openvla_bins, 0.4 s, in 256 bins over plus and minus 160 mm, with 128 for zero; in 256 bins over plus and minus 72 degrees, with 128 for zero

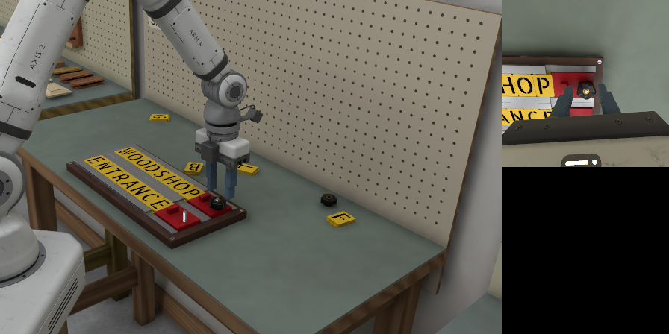R -62 45 1230, -5 89 45, 74 33 -58, 42. Base. Camera 651, 6 -90 -43

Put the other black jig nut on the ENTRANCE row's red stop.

211 119 156 128 118 123 102 128 128 128
